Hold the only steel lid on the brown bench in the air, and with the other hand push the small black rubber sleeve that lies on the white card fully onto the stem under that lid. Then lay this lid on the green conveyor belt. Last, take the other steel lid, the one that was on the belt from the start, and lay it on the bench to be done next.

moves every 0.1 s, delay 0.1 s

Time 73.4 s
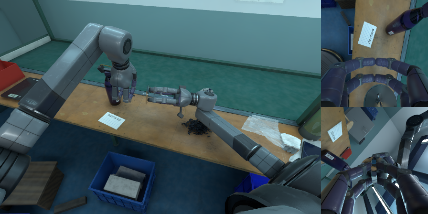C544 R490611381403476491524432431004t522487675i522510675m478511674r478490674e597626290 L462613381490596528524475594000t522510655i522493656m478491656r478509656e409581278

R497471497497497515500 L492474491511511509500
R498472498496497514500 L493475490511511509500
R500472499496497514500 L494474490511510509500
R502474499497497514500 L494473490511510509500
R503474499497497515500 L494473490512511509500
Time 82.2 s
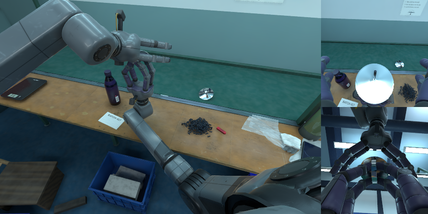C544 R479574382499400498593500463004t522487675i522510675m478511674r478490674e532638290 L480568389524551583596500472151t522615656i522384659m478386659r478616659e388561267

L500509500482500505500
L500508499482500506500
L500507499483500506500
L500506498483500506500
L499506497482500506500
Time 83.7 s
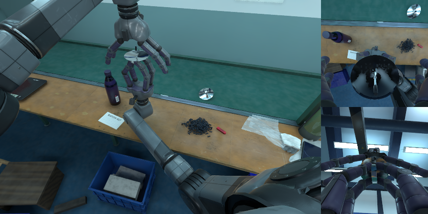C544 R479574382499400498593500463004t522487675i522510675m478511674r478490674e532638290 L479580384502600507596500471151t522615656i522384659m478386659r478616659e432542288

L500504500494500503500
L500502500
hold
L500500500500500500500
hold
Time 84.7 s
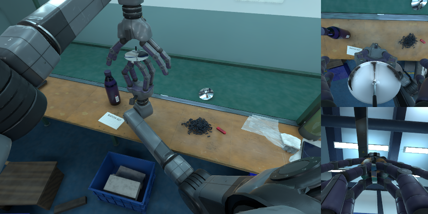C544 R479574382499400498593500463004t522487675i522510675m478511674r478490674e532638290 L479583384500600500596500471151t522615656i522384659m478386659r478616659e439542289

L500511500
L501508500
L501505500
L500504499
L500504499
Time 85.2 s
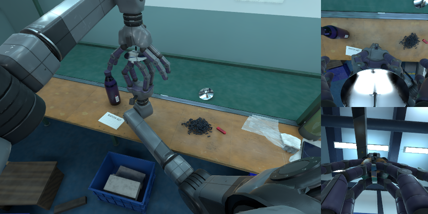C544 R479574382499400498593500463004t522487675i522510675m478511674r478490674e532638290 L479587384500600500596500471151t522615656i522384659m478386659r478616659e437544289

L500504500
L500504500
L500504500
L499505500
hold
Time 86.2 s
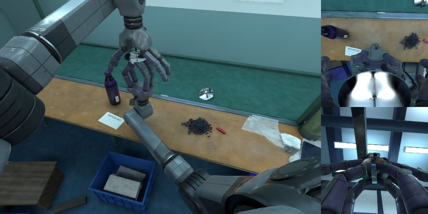C544 R479575383499400498593500463004t522487675i522510674m478511674r478490674e532638290 L479589384500600500596500471151t522615656i522384659m478386659r478616659e436545289

L499507500
L500508500
L500509500
L499510499
L499510499
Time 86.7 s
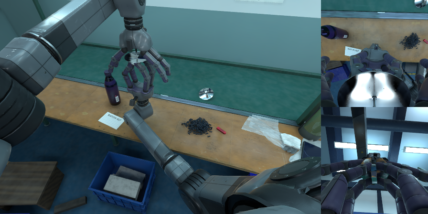C544 R479576383499400499593500463004t522487675i522510674m478511674r478490674e532638290 L479590384500600500596500471151t522615656i522384659m478386659r478616659e436546289

L499510500
L499511500
L500512500
L499512500
hold
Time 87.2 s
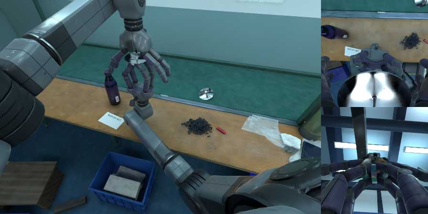C544 R479576383499400499593500463004t522487675i522510674m478511673r478490674e532638290 L479591384500600500596500471151t522615656i522384659m478386659r478616659e436546289

hold
hold
hold
hold
hold
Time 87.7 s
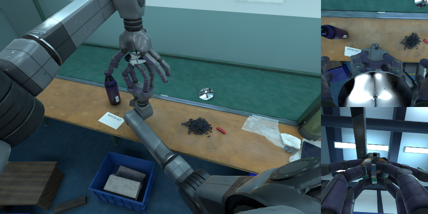C544 R479576382499400498593500463004t522487675i522510674m478511673r478490673e532638290 L479591384500600500596500471151t522615656i522384659m478386659r478616659e435546289

hold
L501512499
L502512499
hold
L502511499
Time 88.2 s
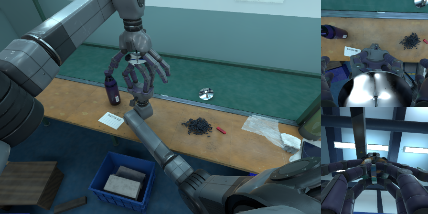C544 R479576382499400498593500463004t522487675i522510674m478511673r478490673e532638290 L479591384501600500596499471151t522615656i522384659m478386659r478616659e435546289

hold
hold
hold
hold
L501512499
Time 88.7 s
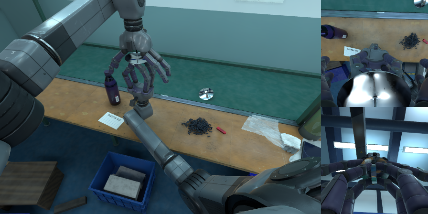C544 R479576382500400498593500463004t522487675i522510674m478511673r478490673e532638290 L479591384501600500596499471151t522615656i522384659m478386659r478616659e435546289

hold
hold
hold
hold
hold
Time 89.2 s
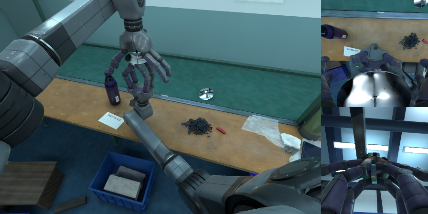C544 R479576382500400498593500463004t522487675i522510673m478511673r478490673e532638290 L479591383501600500596499471151t522615656i522384659m478386659r478616659e435546289

hold
hold
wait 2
L501509500
L501506500
L501504500
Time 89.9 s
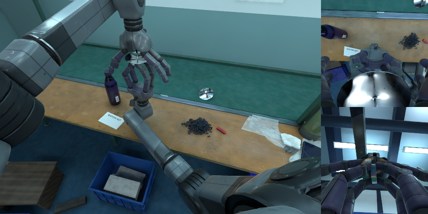C544 R479576382500400498593500463004t522487675i522510673m478511673r478490673e532638290 L479590384501600500596499471151t522615656i522384659m478386659r478616659e436546289

L501503500
L501503500
hold
L500505499
L500505499
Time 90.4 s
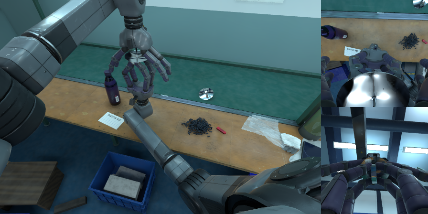C544 R479575382500400498593501463004t522487675i522510674m478511673r478490673e532638290 L479589384501600500596499471151t522615656i522384659m478386659r478616659e436545289

hold
hold
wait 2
L501505500
hold
hold
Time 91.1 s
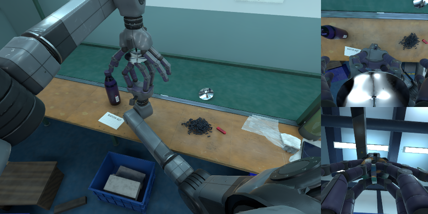C544 R479575382499400498593500463004t522487675i522510674m478511673r478490674e532638290 L479589384501600500596499471151t522615656i522384659m478386659r478616659e436545289

L501504499
hold
hold
hold
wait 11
L501506500
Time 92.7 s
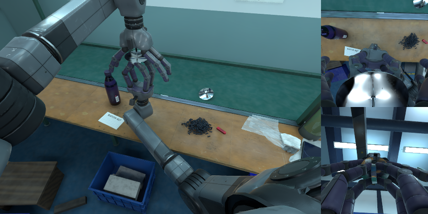C544 R479575382499400498593500463004t522487675i522510674m478511673r478490674e532638290 L480589384501600500596499471151t522615656i522384659m478386659r478616659e436545289

L501508500
L501510499
L501511499
L501511500
L501511500
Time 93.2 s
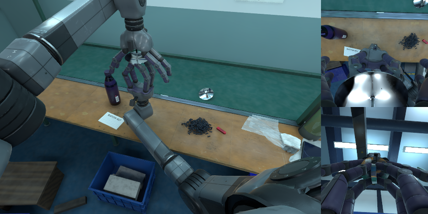C544 R479576383499400499593500463004t522487675i522510674m478511673r478490674e532638290 L480591384501600500596499471151t522615656i522384659m478386659r478616659e436546289

L501511499
L501512499
hold
hold
hold
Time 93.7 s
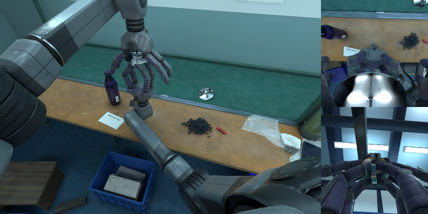C544 R479576383499400499593500463004t522487675i522510673m478511673r478490674e532638290 L480591384500600500596500471151t522615656i522384659m478386659r478616659e436546289

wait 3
L500511500
hold
hold
L499511500
L499511501
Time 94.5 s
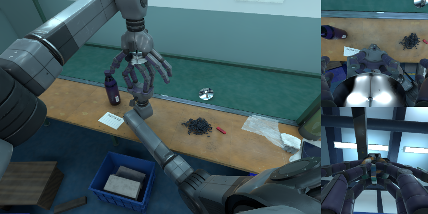C544 R479576383499400498593500463004t522487675i522510673m478511673r478490673e532638290 L480591384500600500596500471151t522615656i522384659m478386659r478616659e436546289

hold
hold
hold
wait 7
L499512500
hold
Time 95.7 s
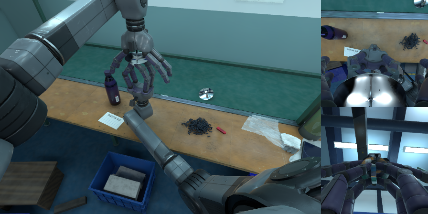C544 R479576383499400498593500463004t522487675i522510673m478511673r478490673e532638290 L480591384500600500596500471151t522615656i522384659m478386659r478616659e437546289

hold
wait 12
L500512500
hold
hold
hold
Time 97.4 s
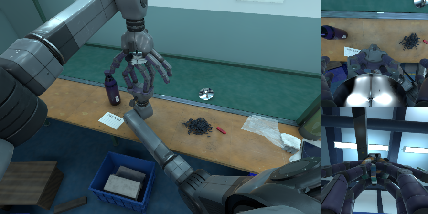C544 R479576383499400498593500463004t522487675i522510673m478511673r478490673e532638290 L480591384500600500596500471151t522615656i522384659m478386659r478616659e437546289

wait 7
L499512500
hold
hold
L498512501
hold
hold
hold
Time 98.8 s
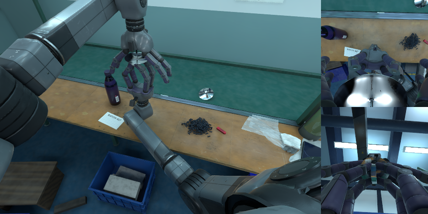C544 R479576383499400499593500463004t522487675i522510673m478511673r478490673e532638290 L480591384500600500596500471151t522615656i522384659m478386659r478616659e437546289

L499512501
hold
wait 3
L499512500
hold
hold
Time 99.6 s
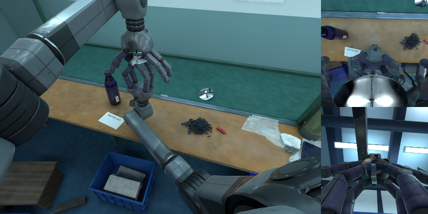C544 R479576382499400499593500463004t522487675i522510673m478511673r478490673e532638290 L480591384500600500596500471151t522615656i522384659m478386659r478616659e437546289

hold
L499513500
hold
hold
L499513500
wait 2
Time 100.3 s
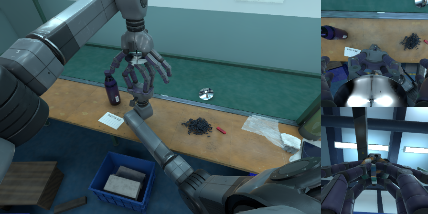C544 R479576383499400499593500463004t522487675i522510673m478511673r478490673e532638290 L480591384500600500596500471151t522615656i522384659m478386659r478616659e437546289

hold
L499514500
hold
hold
hold
L498514500
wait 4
L499514501
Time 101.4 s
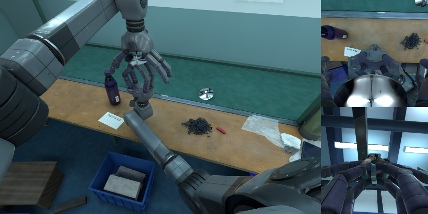C544 R479577383499400498593500463004t522487675i522510673m478511673r478490673e532638290 L480592384499600500596501471151t522615656i522384659m478386659r478616659e437546289

L499515501
L499516501
L498517501
L498517501
L498517500
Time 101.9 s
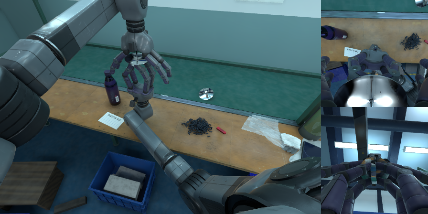C544 R479577383499400499593499463004t522487675i522510673m478511673r478490673e532638290 L480592385499600500596501471151t522615656i522384659m478386659r478616659e438546289

L498518500
L498518501
hold
hold
hold
hold
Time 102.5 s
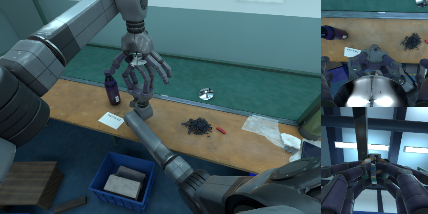C544 R479577383499400499593499463004t522487675i522510673m478511672r478489673e532638290 L480593385499600500596501471151t522615656i522384659m478386659r478616659e438546289

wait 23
L498517501
hold
L498517501
L497517501
hold
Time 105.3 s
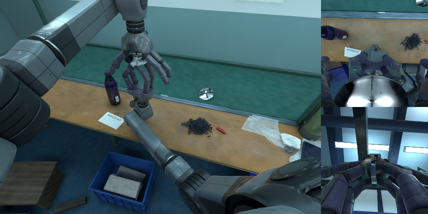C544 R479578383499400499593499463004t522487675i522510673m478511672r478489673e532638290 L480593385499600500596501471151t522615656i522384659m478386659r478616659e438546289

L497517501
hold
hold
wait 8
L498519501
L498520501
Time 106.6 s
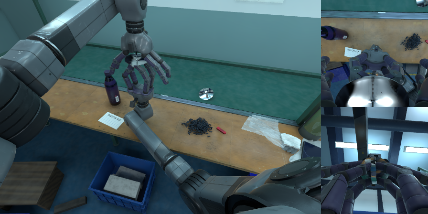C544 R479578383498400499593499463004t522487675i522510673m478511672r478489673e532638290 L479593385499600500596501471151t522615656i522384659m478386659r478616659e438546289

L498520500
L498521500
hold
L498522501
hold
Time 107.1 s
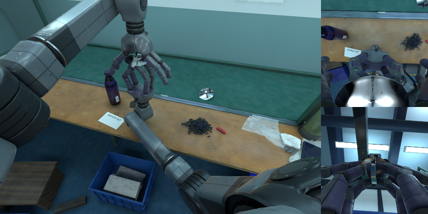C544 R479578383498400499593499463004t522486675i522509673m478510672r478489673e532638290 L479594385499600500596501471151t522615656i522384659m478386659r478616659e438547290

hold
hold
L497520500
hold
hold
hold
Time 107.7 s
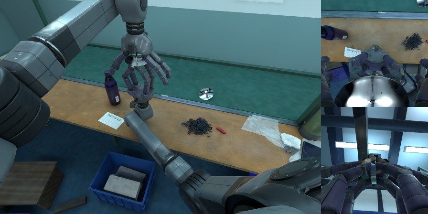C544 R478578383498400499593499463004t522487675i522509673m478510672r478489673e532638290 L479594385499600500596501471151t522615656i522384659m478386659r478616659e437547290

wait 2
L498521501
L498522501
L498523500
L497524500
L497525500
L497525501
hold
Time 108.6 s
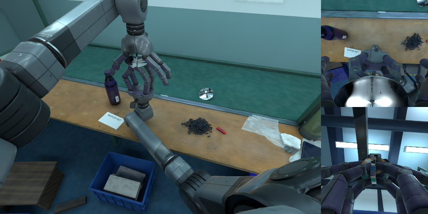C544 R479579383498400500593498463003t522486675i522509673m478510672r478489673e532638290 L479594385499600500596501471151t522615656i522384659m478386659r478616659e437547290

hold
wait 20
L497524500
hold
L497525501
hold
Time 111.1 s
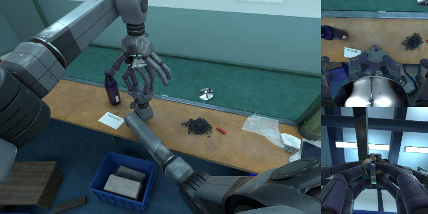C544 R478579383498400500593498463003t522486675i522509673m478510672r478489673e532638290 L479595385499600500596501471151t522615656i522384659m478386659r478616659e437547290

L497525500
L497525500
L497526500
hold
L497526501m500498499
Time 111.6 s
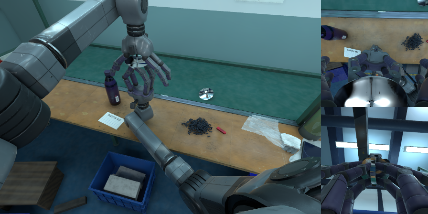C544 R478580383498400500593498463003t522487675i522508672m478509671r478489673e532638290 L480595385499600500596501471151t522615656i522384659m478386659r478616659e437548290

L496526501
Lm500498499
L497527500
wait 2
L496526501
Lm500501501
hold
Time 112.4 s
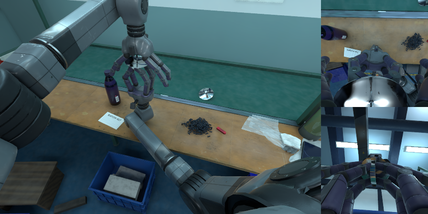C544 R478580383498400500593498463003t522486675i522508672m478509671r478489672e533638290 L480596385499600500596501471151t522615656i522384659m478384659r478616659e437548290

Lm500502501
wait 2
L497523500
L497520500
L497517501
L498514501
L498512500
L498510500m500499500
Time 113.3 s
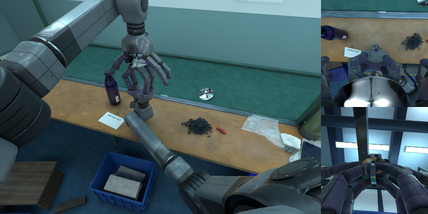C544 R479578383498400499593499463003t522486675i522508672m478509671r478489673e532638290 L480594385499600500596501471151t522615656i522384659m478385659r478616659e438547289

L498508500
L499507500m500499500
L499506500
L499506500
Lm500501500
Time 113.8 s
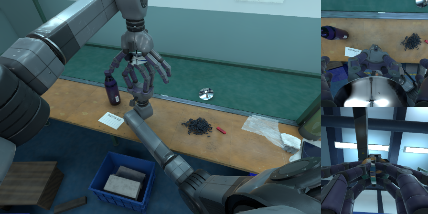C544 R479576383499400498593499463003t522486675i522508673m478509672r478489673e532638290 L480591385499600500596501471151t522615656i522384659m478383659r478616659e438546289

L499509501
hold
hold
hold
L498505500
